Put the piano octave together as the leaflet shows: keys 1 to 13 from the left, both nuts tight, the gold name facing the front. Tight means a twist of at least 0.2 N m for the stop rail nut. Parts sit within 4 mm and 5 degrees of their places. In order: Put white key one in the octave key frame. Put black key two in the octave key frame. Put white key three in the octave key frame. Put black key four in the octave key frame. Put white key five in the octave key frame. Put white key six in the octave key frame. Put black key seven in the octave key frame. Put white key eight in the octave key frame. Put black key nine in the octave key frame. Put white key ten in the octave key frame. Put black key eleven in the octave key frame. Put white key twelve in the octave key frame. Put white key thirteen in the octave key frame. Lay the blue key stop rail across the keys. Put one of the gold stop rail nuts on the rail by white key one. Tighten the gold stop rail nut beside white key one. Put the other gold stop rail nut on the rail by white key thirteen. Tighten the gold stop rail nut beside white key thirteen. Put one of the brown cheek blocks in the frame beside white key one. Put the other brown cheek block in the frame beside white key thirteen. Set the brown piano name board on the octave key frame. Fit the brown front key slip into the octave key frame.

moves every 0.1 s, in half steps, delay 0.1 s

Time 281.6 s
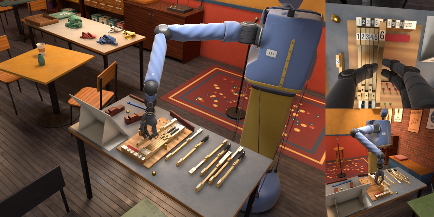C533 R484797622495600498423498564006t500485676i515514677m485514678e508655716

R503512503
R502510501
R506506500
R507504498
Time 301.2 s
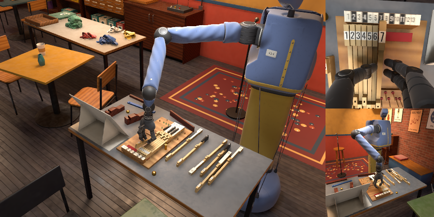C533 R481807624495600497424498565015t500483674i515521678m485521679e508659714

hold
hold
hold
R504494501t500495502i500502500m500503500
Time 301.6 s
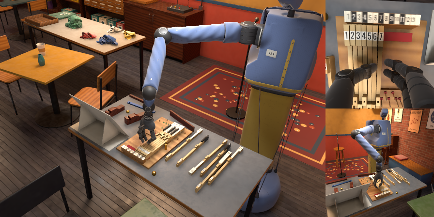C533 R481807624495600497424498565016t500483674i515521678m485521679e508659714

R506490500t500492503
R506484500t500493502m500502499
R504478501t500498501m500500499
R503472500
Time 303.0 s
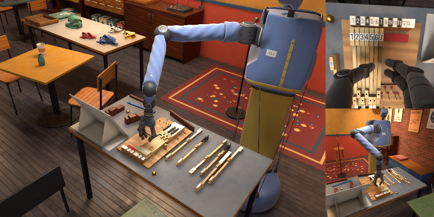C533 R482801624495600497424498565024t500476677i515523678m485523678e508657717

hold
R503484500t500504500i500496500m500496500
R504466501t500506498i500495498m500495498
R510442501t500503500i500497500m500497500e498476509
R517426499t500506498i500495499m500495499
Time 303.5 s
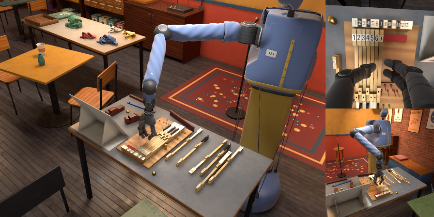C533 R482796624495600497424498565016t500480676i515519677m485519677e508656718

R539434494501500498500t500499501i500500501m500500501
R565460493
R590488485504498498500
R607510484504498495500i500501500
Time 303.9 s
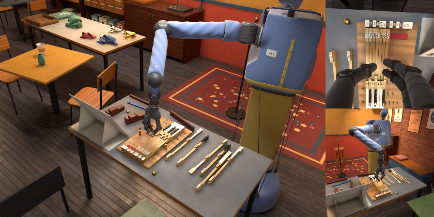C533 R492785622495600497424498565015t500481676i515518678m485518678e508650721

R612522484e502508464
R612522484503500497500
R612522484504498495500
R601528487
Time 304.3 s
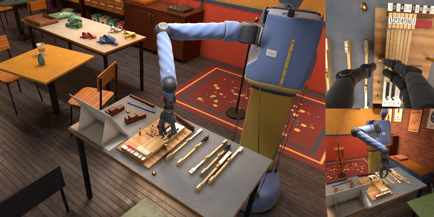C533 R517790617497600499424498565016t500480677i515519678m485519678e508652714

R577542490
R548554494501500498500
R524548497e504522471
R508532499
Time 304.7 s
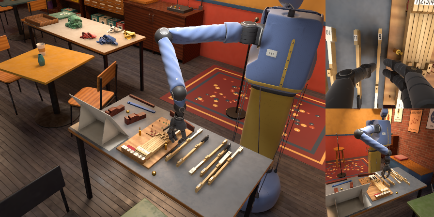C533 R530799615498600501423498564016t500480677i515519678m485519678e509657704

R503512503498500499500
hold
hold
hold
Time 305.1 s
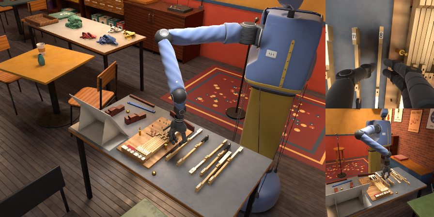C533 R531804615499600500423499564016t500480677i515519678m485519678e509658703

hold
hold
R501498498
hold
R503498500
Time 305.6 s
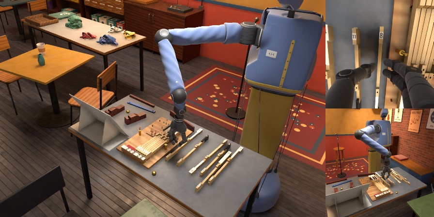C533 R531804615499600500423499564016t500480677i515519678m485519678e509659703

hold
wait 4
R503504503
R503514503
R503528503
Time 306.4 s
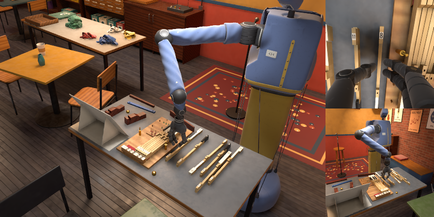C533 R531805615499600500423499564016t500480677i515519678m485519678e509659702

R503536503498502499500
R504540501
R504538501500500500500
R502528501
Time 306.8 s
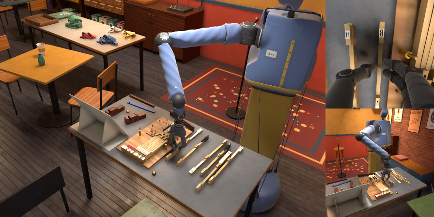C533 R531814615500600500424500565016t500480677i515519678m485519678e510663701

R503518503
R502506501
hold
R503496500
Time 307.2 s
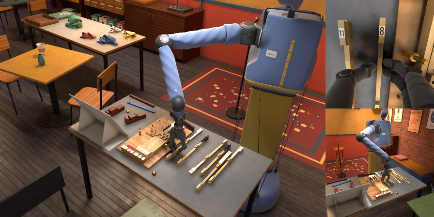C533 R531818616500600501424499565016t500480677i515519678m485519678e510666699

Rt500505500i500495500m500495500
hold
Rt500505500i500495500m500495500
Rt500501500i500499500m500499500
R502498501t500509496i500493497m500493497
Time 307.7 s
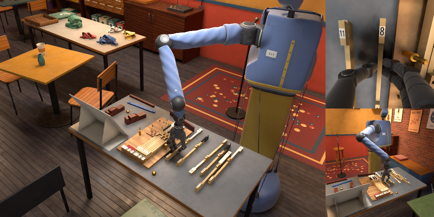C533 R531818616500600500424499565010t500483677i515515679m485515679e510666699

Rt500518491i500486494m500486494
Rt500524488i500482492m500482492
Rt500522489m500482492
Rt500522489i500482492m500481492
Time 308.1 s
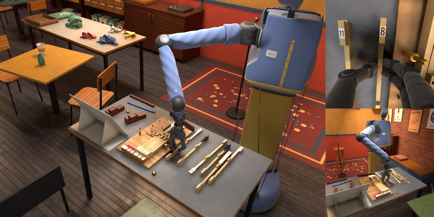C533 R531818616500600500424499565006t500486676i515514678m485514678e510666699

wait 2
R503480500
R503462500e498482509
R503440500e496470517
R504426501e496466517
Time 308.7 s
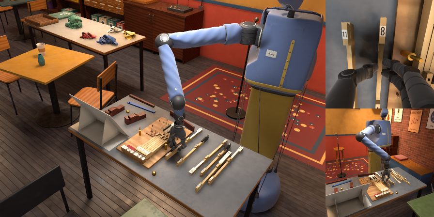C533 R531814615499600500424500565006t500485676i515514678m485514678e510664700

R503436503
R503454503
R503478500
R503492500
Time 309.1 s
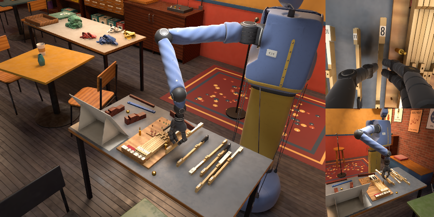C533 R531801616499600500424500565006t500485676i515514678m485514678e509658704

hold
hold
R503480503
R500462503
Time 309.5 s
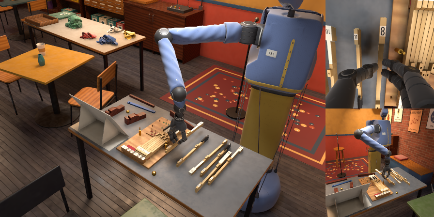C533 R531801615499600500424500565006t500485676i515514678m485514678e509657704

R483448504
R460444510
R425458520499500502500e497478543
R396478526
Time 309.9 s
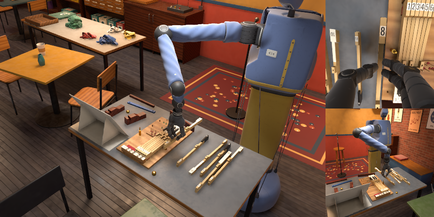C533 R527791617499600500424500565006t500485676i515514678m485514678e508653710

R380486528500500503500
R380488531500498503500
R382488530499498504500
R389492528499500504500e499500520
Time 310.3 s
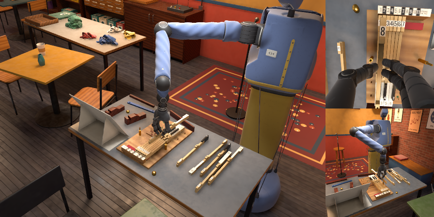C533 R502788623498600499423499564006t500485676i515514678m485514678e508652720

R415514522e498506499
R444536515499500504500e498512487
R473540506e499516483
R493534502500500503500e499522480
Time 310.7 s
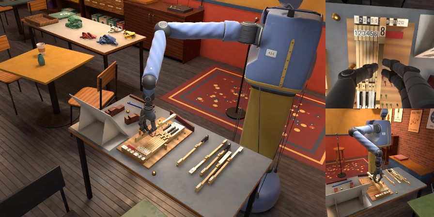C533 R481792628497600498423499564006t500485676i515514678m485514678e508652722

R502518501e499518486
R504502501e499506492
hold
hold
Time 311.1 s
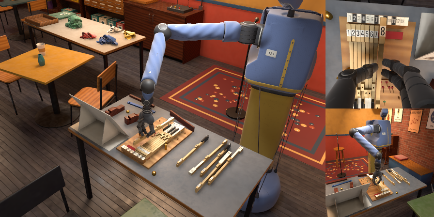C533 R480797628496600498423498564006t500485676i515514678m485514678e508654720

hold
hold
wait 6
R504494501
hold
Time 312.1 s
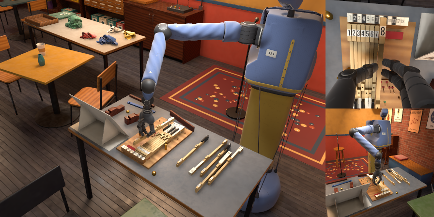C533 R480797628496600498423498564006t500485676i515514678m485514678e508654720

hold
R502496501
hold
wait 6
R504504501
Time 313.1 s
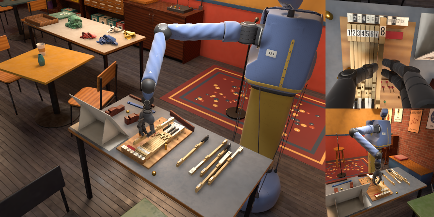C533 R480797628496600498423498564006t500485676i515514678m485514678e508654720

R504512501
R502514501t500521490m500481491
R502510501
R506506500
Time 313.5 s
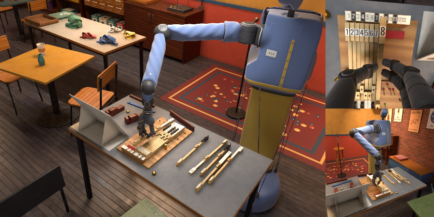C533 R480800628496600498423498564006t500485676i515514677m485514678e508656719

R507502498
R506502500
R502504501
R502506501
